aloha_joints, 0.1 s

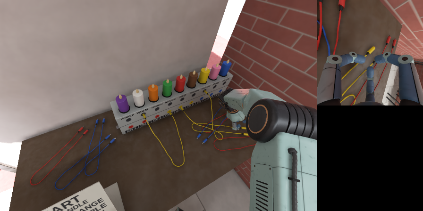R joints -16 54 72 129 -55 -3, 629 31 51, 22 -56 -80, -66 -69 30, 25, tips 0 -20 133, 17 10 133, -18 10 132. Torso joints 270. Base. Head 30 51. Camera 38 249 714, 54 32 -78, 51 -86 0
[-0.278, 0.935, 1.255, 2.259, -0.958, -0.044, 0.17, 0.000, -0.020, 0.133, 0.017, 0.010, 0.133, -0.018, 0.010, 0.132, 0.270, 0.000, 0.000, 0.000, 0.530, 0.890]

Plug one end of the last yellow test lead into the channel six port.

[-0.251, 0.967, 1.267, 2.214, -0.895, -0.037, 0.17, 0.000, -0.020, 0.133, 0.018, 0.010, 0.133, -0.018, 0.011, 0.132, 0.270, 0.000, 0.000, 0.000, 0.530, 0.890]
